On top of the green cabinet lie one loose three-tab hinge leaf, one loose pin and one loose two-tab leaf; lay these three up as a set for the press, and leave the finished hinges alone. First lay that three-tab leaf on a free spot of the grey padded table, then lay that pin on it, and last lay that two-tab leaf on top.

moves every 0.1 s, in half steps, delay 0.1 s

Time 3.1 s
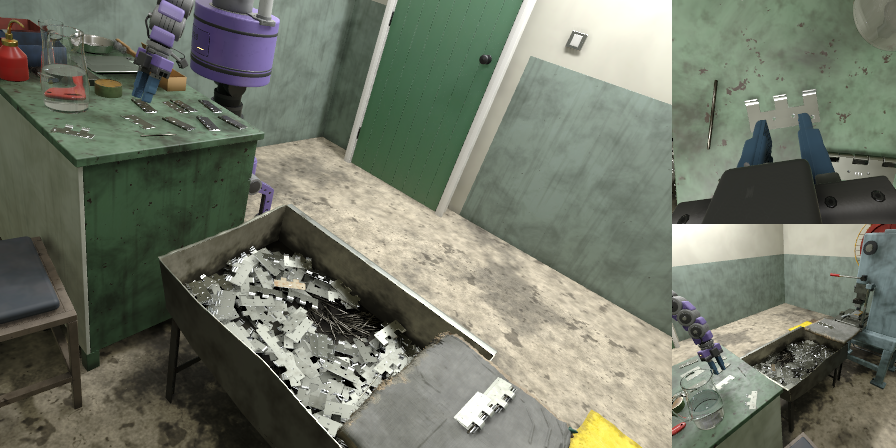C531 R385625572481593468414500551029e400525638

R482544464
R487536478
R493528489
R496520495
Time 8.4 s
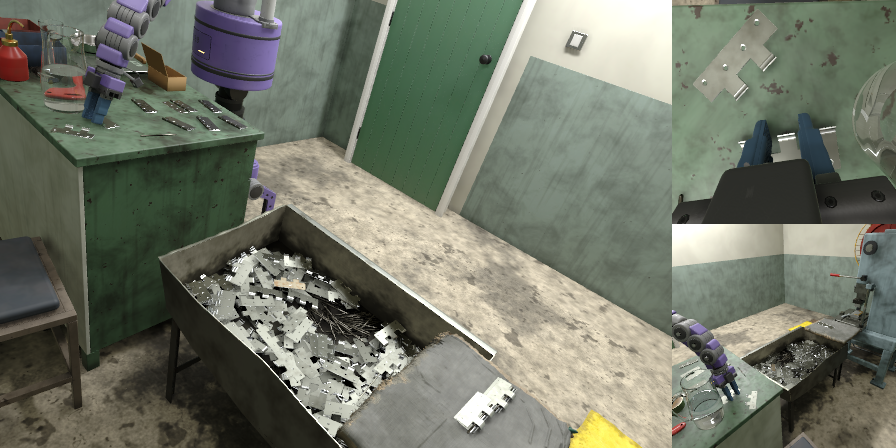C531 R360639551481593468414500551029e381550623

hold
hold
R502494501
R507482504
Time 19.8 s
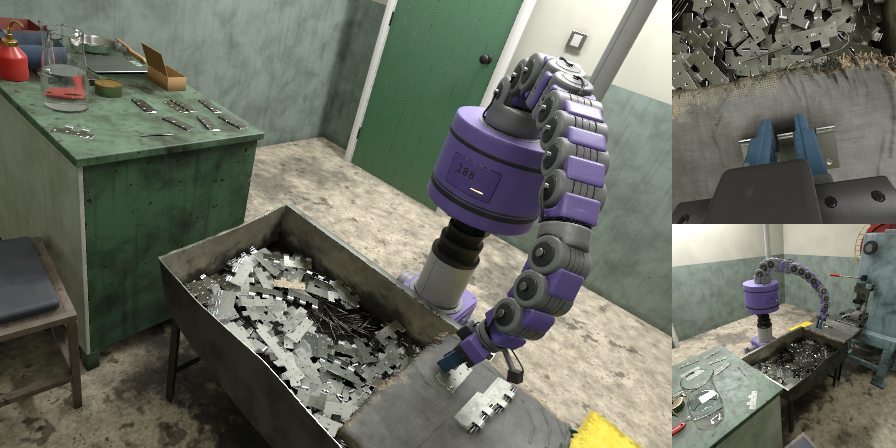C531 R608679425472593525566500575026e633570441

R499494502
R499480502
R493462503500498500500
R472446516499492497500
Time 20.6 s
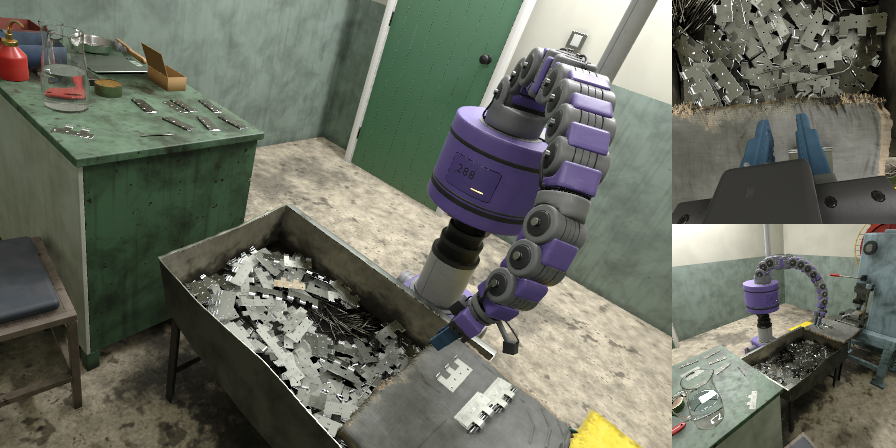C531 R597666430471593520557500582026e624553443

R407460549499472495500
R407460549498470496500
R407458549498470496500
R410460549499472497500
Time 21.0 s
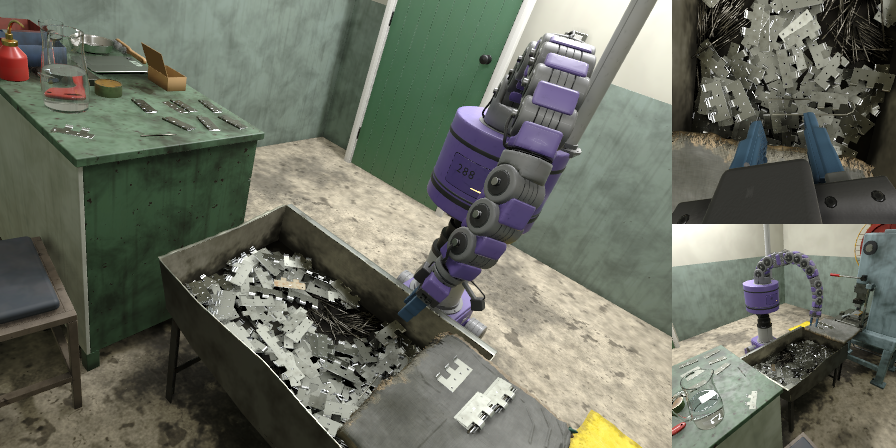C531 R577658441470595512537500593040e606542452

R407460549498472499500
R408460548497470501500
R409464550498470499500
R408462548498470499500
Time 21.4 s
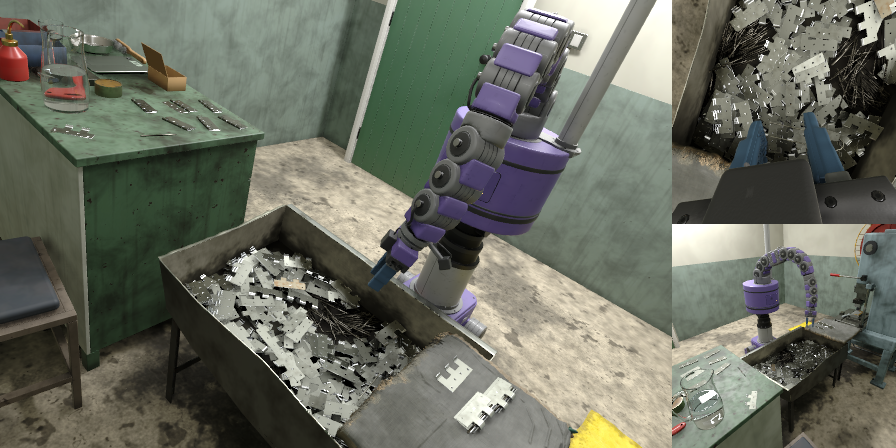C531 R557650452469595504515501599040e588533463

R407458546497472501500
R410460549496472502500
R409462550498470503500
R408462548498470503500
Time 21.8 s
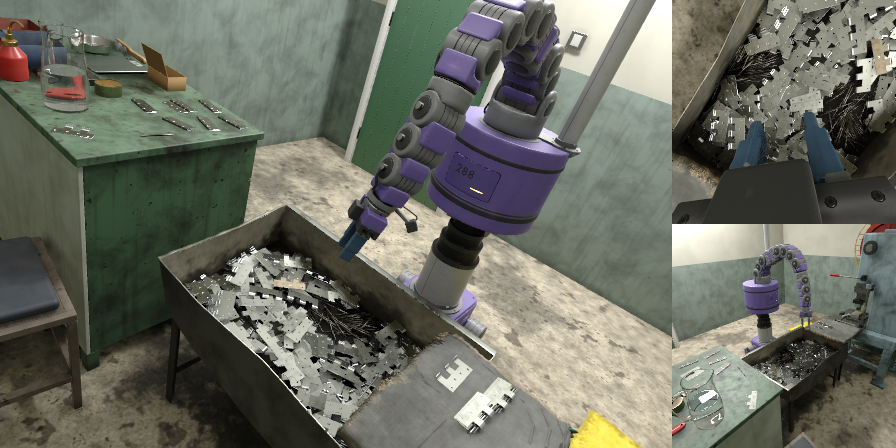C531 R537642462469595496493502600040e572526478

R410460544498472503500
R417462541498474503500
R425466539498476503500
R429468537499476506500
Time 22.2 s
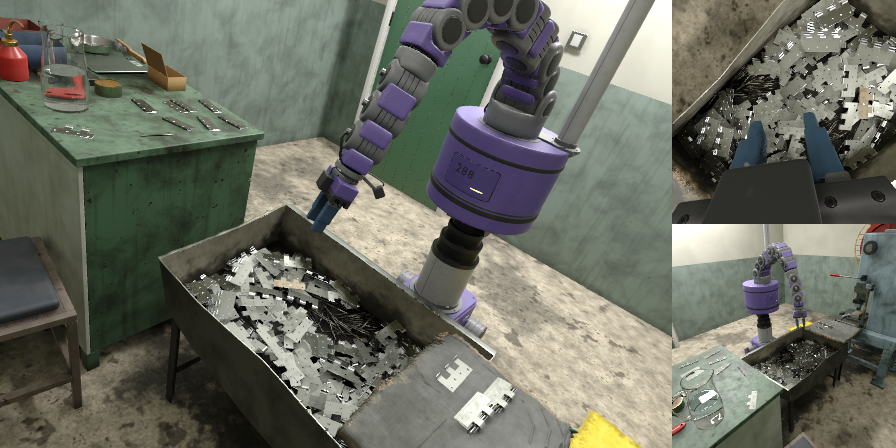C531 R517634472469594488473503596040e557521498

R433470534499476506500
R430470535499478506500
R429470537499478506500
R427468540500476507500
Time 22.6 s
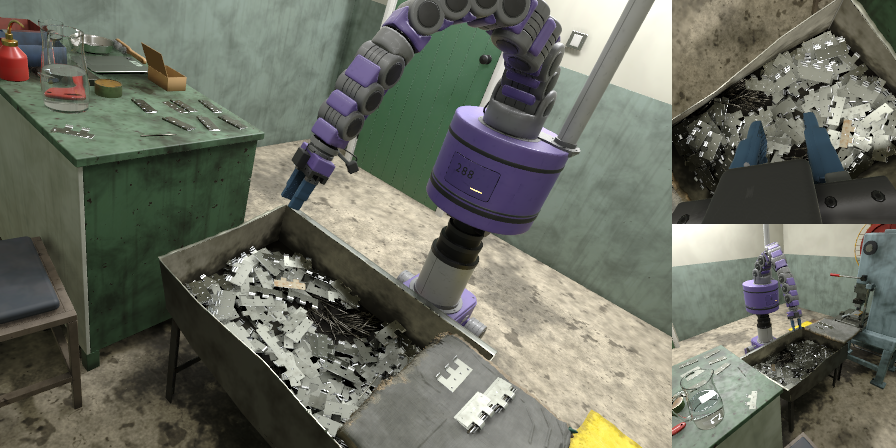C531 R500627481469593481455503589040e549520514

R423464538500474507500
R423466538500474507500
R431468533498476508500
R451476524499484506500
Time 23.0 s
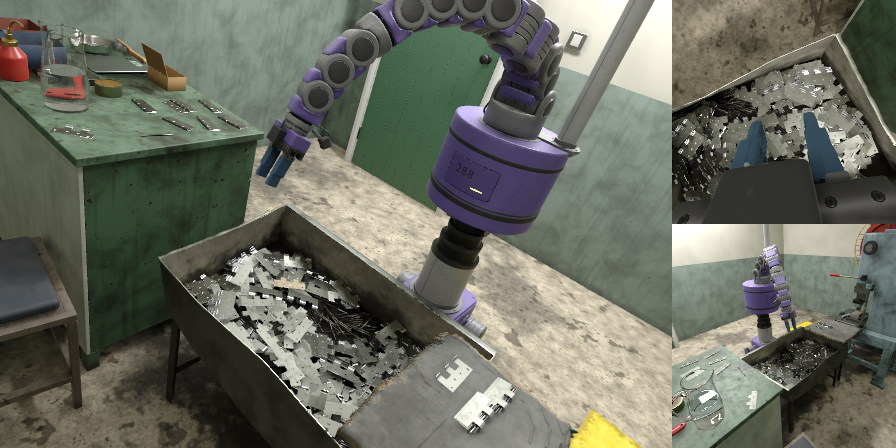C531 R485621489469592476441501581040e544521520

R471484517500490504500
hold
hold
R503496499
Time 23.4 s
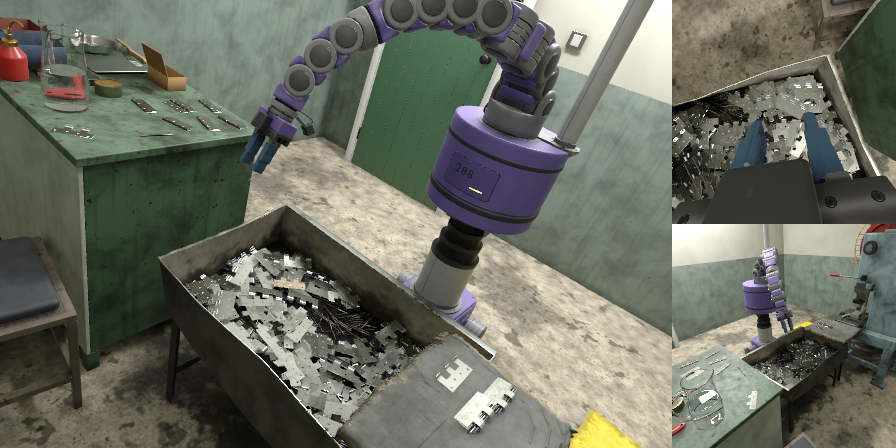C531 R477618493468591472434500575040e541521523

hold
B500498500
B500492500
B499483500
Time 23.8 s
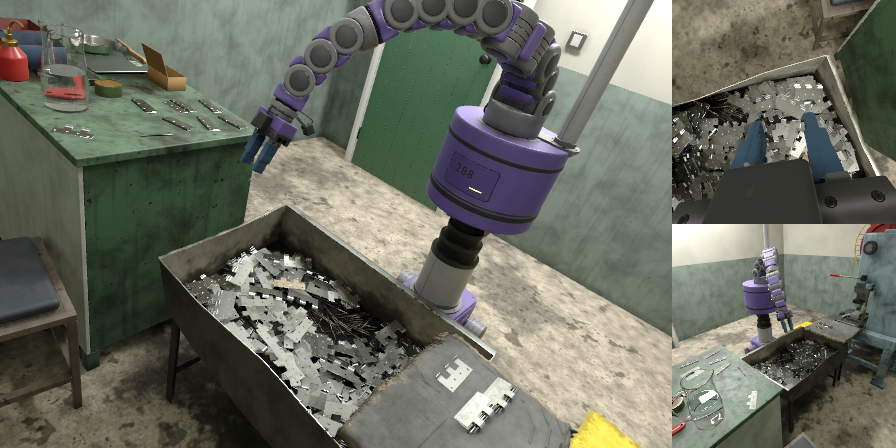C531 R477618493468591472434500575040e540521524

B498473500
B497462500
B497454501
B496447501
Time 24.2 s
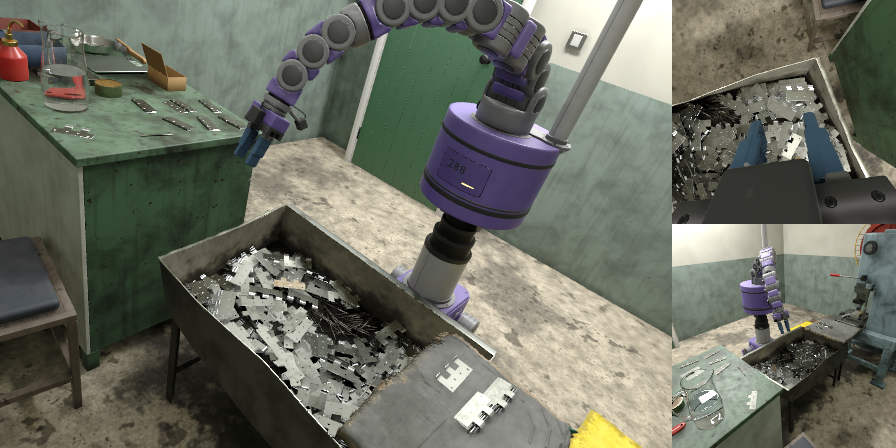C531 R471618500468591473434499575040e533522531

B496442500
B496437500
B496434500
B495432501
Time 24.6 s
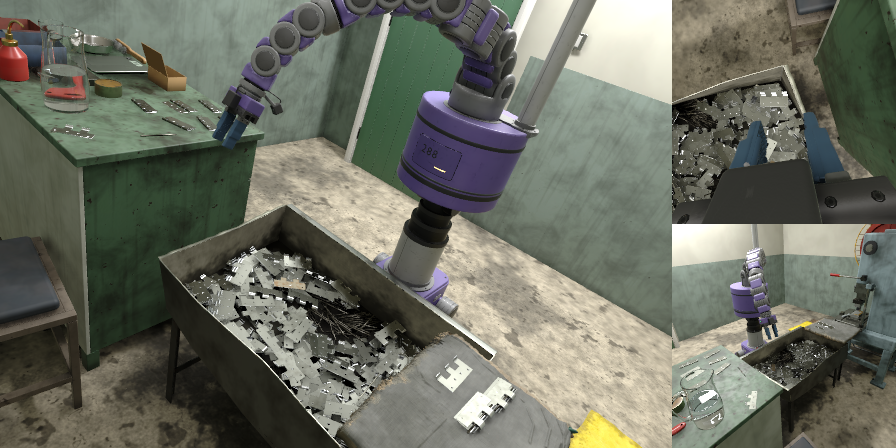C531 R453618519468591472434500575040e516522549

B495433501
B496434500
B496437500
B496441500
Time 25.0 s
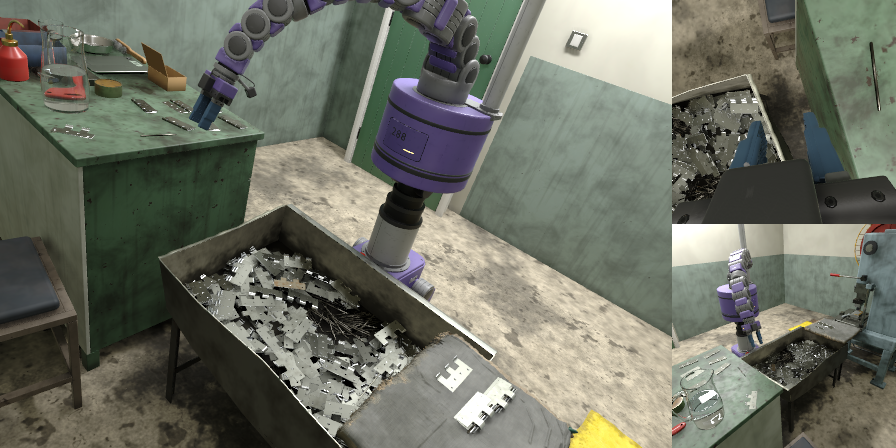C531 R433618540468591472434500575040e496521570

B496448500
B497456500
B498464500
B498473500
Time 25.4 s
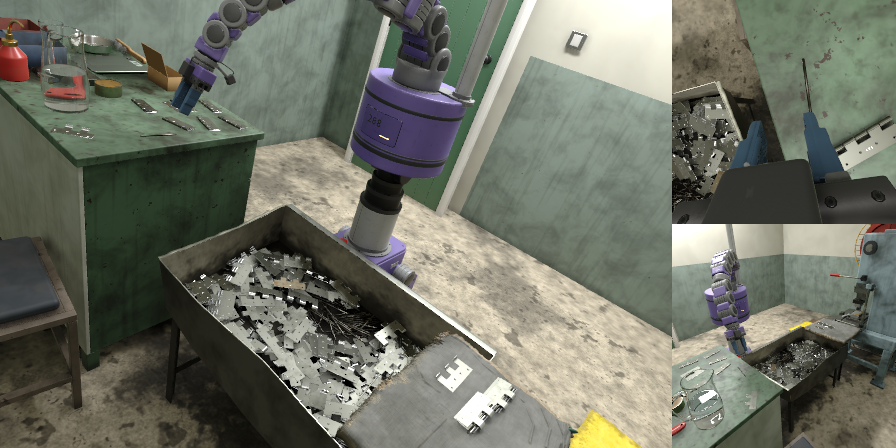C531 R416618557468591472434500575040e480521587

B499482500
B500492500
hold
hold
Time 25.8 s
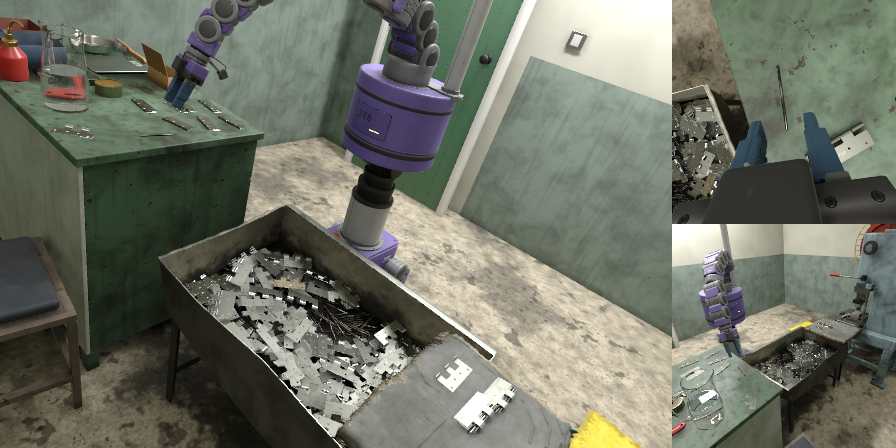C531 R410618563468591472434500575040e475521593

hold
hold
hold
R497510501500500500478 B500500500
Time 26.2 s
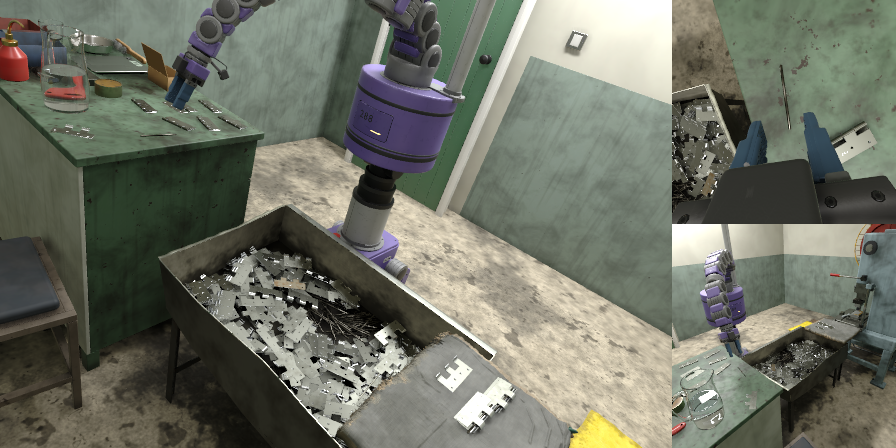C531 R411618562468591472434500575040e475521593

R496524495500502500500
R492542490
R489556491500504500500
R488558493
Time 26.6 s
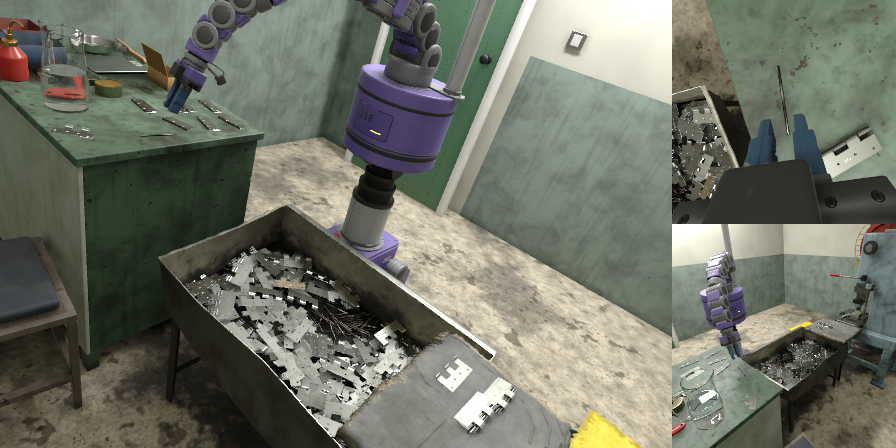C531 R410623561468591472435500576017e474527590

R489548491499504502500
R496538495
R498526496
R500520500
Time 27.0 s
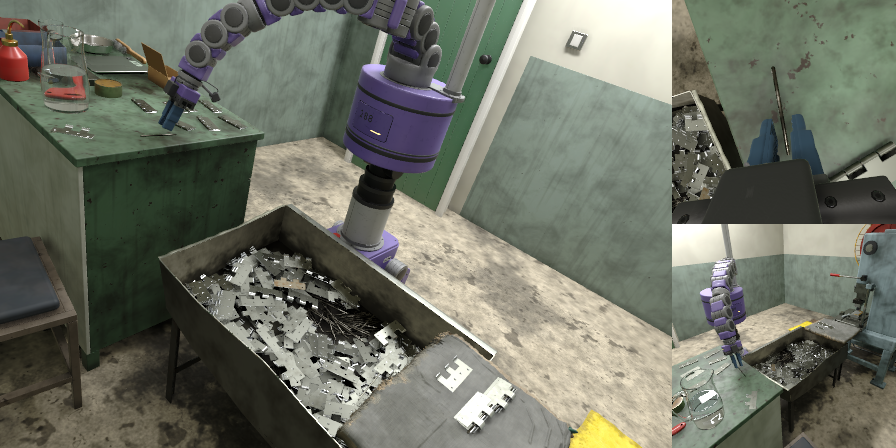C531 R407635559468591473436501577018e472538586

R499516502
R499508502
hold
hold
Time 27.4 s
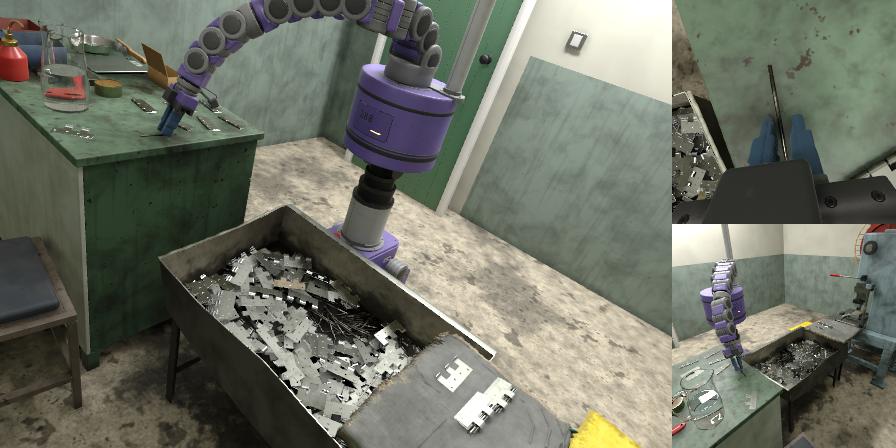C531 R407639559468591473436500577017e471542585

R501498498500500500483
hold
hold
hold
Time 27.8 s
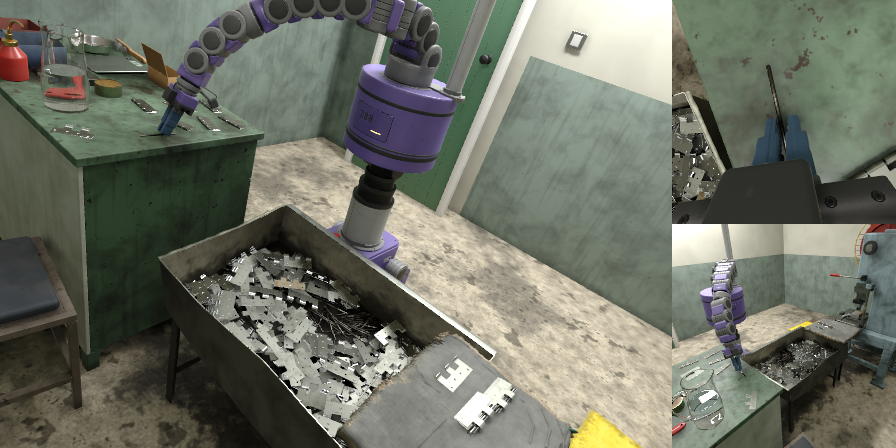C531 R406639560468591473437500577005e471542585

R504498498
hold
R503490499
R504472498
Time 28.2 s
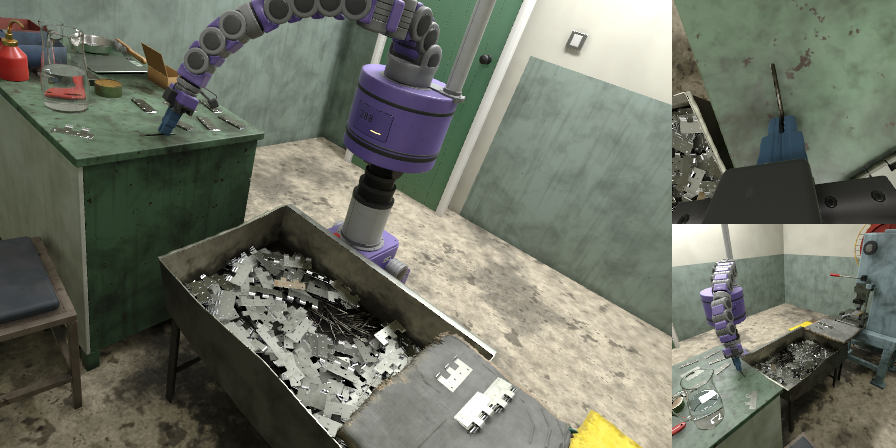C531 R407639559468591473436500577003e471542585

R518454490
R541446478
R568456464500498500500
R588474450500496500500
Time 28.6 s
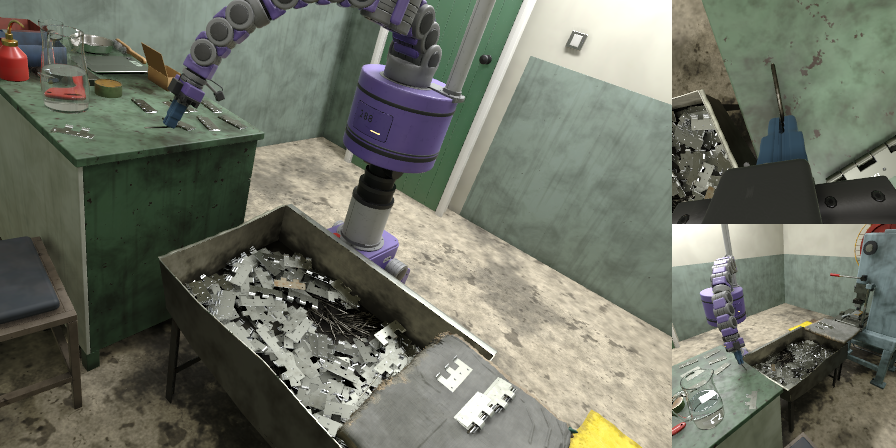C531 R412630556467590473437500577003e474533585

R597490444501496498500
R600498443501496498500
R595500447501496498500
R588504455
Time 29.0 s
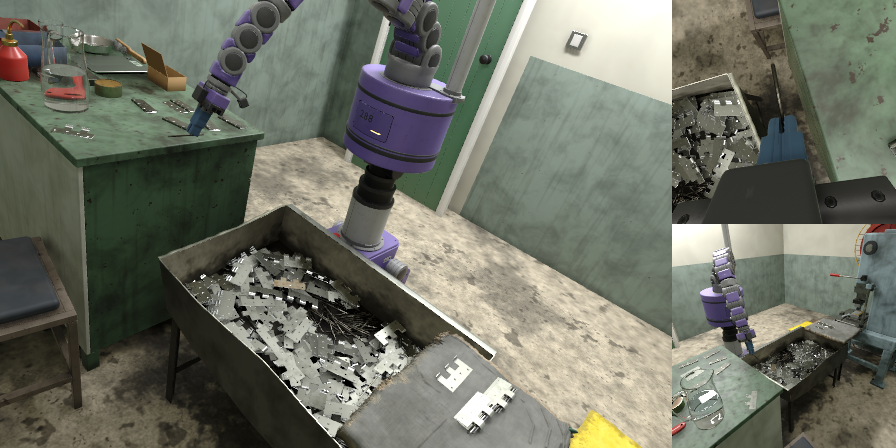C531 R432629544468591472435500576003e481523581

R582504456498498499500
R585506451498496499500
R594514449
R594518449500498500500
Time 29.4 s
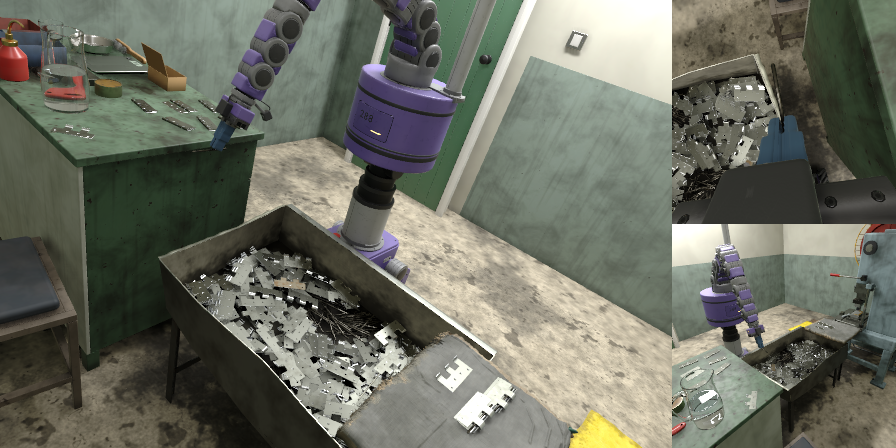C531 R450631533469591471433500574003e488520570

R597522451500498500500
R594520449500496500500
R595520447
R594520449500496500500
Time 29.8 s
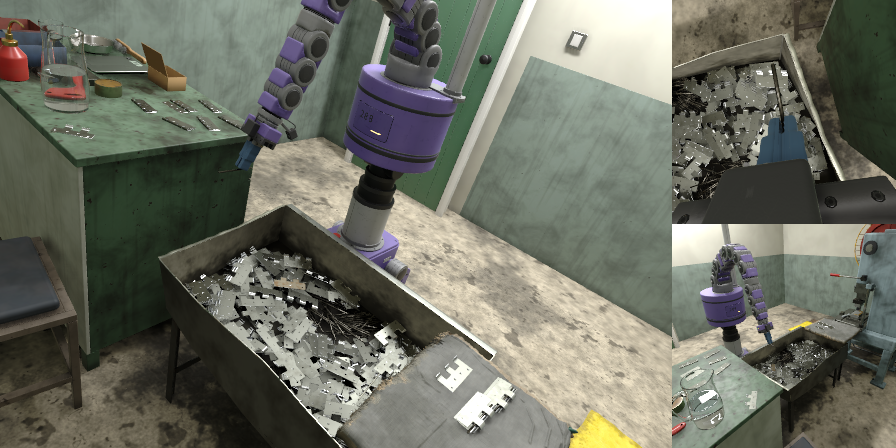C531 R471636521469591471432500573003e502522554

R594520449
R594520449500498500500
R592520448500496500500
R592520448e601528449
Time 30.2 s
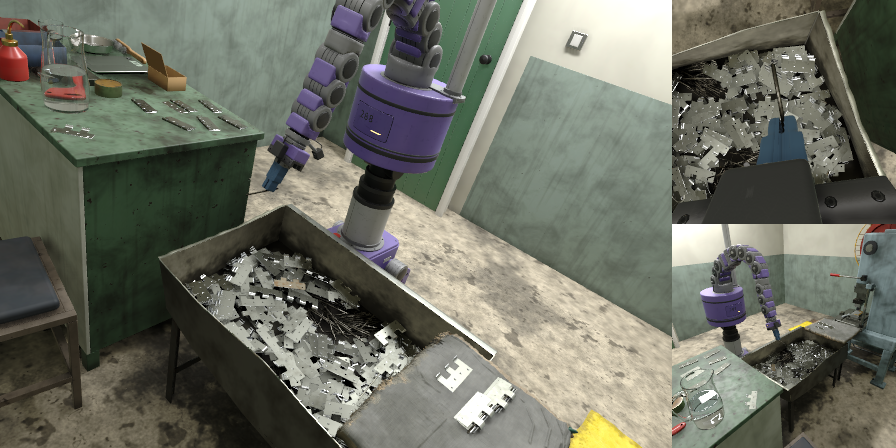C531 R494642508470591471430500571003e526527537

R588518450
R578516456500498500500
R564512464498496499500
R558512465e553522490
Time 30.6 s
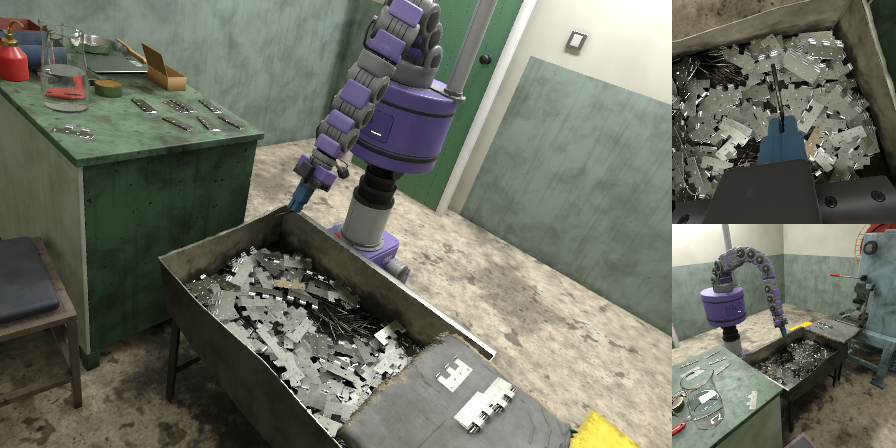C531 R510646499470591470429499570003e543532531

R555510468e543518486
R553510474500498500500
R551512477
R555512475500498500500
